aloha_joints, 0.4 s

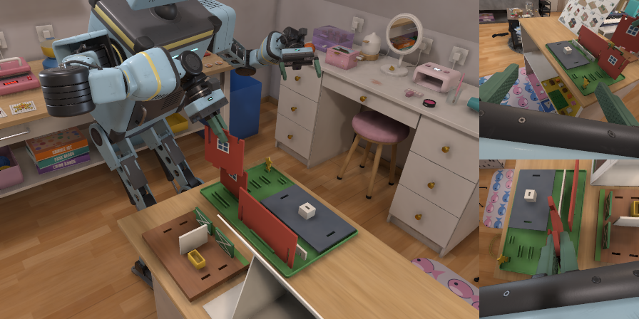R joints 136 45 -99 135 -118 83 91, 484 -155 1003, 64 2 -77, 4 -100 0, 6. L joints 19 49 31 131 -82 62 -31, 443 320 1022, 65 -69 -31, -75 -66 -9, 110. Torso joints 387. Base. Camera 1041 -848 1551, -48 66 -57, 79 61 4
[0.337, 0.858, 0.540, 2.280, -1.440, 1.088, -0.550, 1.00, 2.382, 0.781, -1.736, 2.355, -2.067, 1.441, 1.596, 0.05, 0.387, 0.000, 0.000, 0.000]

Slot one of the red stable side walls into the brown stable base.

[0.334, 0.856, 0.537, 2.279, -1.442, 1.088, -0.552, 1.00, 2.430, 1.027, -1.703, 2.325, -1.901, 1.186, 1.063, 0.00, 0.388, 0.000, 0.000, 0.000]
